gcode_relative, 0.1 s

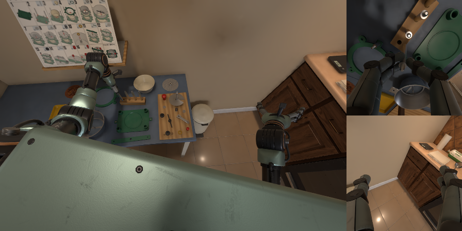R 505 -371 332, 83 -44 -33, -30 -87 39, 126, tips 0 -75 146, 12 74 147, -12 74 147. L 536 481 164, 0 1 -100, -68 -74 -1, 2, tips 0 11 145, 12 -7 146, -12 -10 147. Base. Head 13 63. Camera 116 15 833, 44 10 -89, 23 -97 0

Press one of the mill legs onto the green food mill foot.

T2 G91 G1 X-20.8 Y-3.1 Z-0.7 A0.0 B0.0 C0.0 S0.0
